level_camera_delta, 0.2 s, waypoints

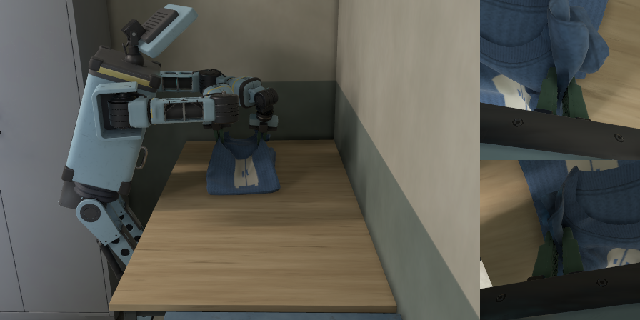R -103 663 2071, 8 95 30, 100 -6 -8, 8. L 67 668 2038, -10 95 30, 99 11 -2, 8. Base. Camera 831, -1 34 94, 100 3 0

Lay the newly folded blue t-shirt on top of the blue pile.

R500499515500500500496 L500499516500499500498 B501500500
